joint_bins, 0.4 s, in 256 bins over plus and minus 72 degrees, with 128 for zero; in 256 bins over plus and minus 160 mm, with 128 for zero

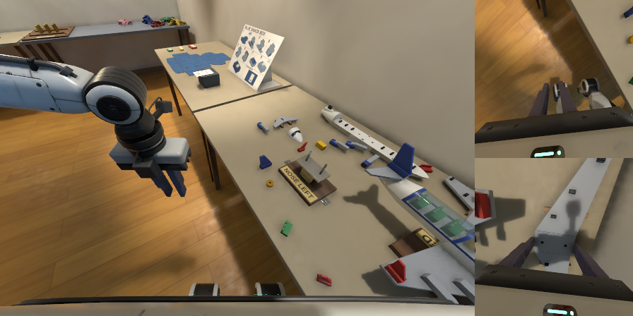R joints 119 86 -135 52 -87 84 -59, 272 -757 27, -16 -7 -98, 42 -91 0, 100. L joints 121 42 -117 125 106 -73 -106, 356 161 109, 0 0 -100, -2 -100 0, 25. Torso joints 270. Base. Head 0 49. Camera 148 0 476, 66 0 -75, 0 -100 0

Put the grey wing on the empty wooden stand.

142 132 142 135 110 149 133 186 128 128 128 128 128 128 128 50 128 128 128 128 128 128
